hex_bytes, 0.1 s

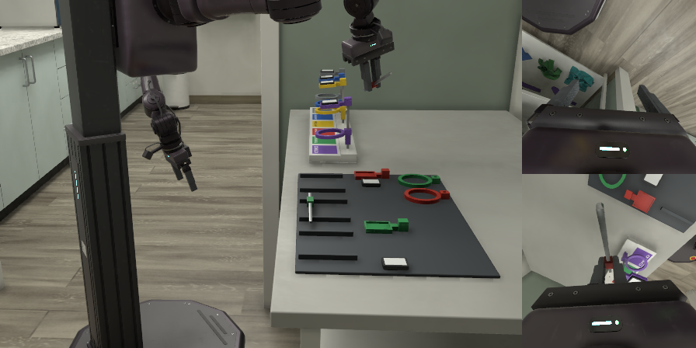R 261 274 1428, 20 95 25, -89 28 -36, 13. L -250 667 1846, 26 96 14, -48 0 88, 110. Base. Camera 1305, 0 33 94, 100 1 0

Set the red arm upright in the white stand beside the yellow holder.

7147AB81282789073DFF2800800800800800800000800800800
